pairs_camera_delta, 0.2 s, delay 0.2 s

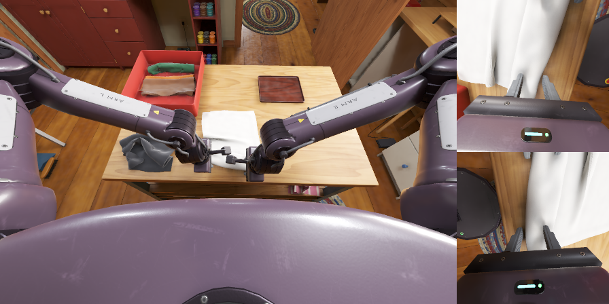R 71 56 626, -14 16 98, 1 -99 17, 43. L -71 30 641, 14 17 98, 0 99 -17, 40. Base. Head 0 63. Camera 604, 0 -46 -89

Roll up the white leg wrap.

R: position x=+0 y=+3 z=+0 grip=-8 | L: position x=-1 y=+3 z=+0 rotation rx=+0.2 ry=+0.0 rz=+0.0 grip=-7 | base forward=+0 left=+0 turn_left=+0.0 | head pan=+0.1 tilt=+0.0
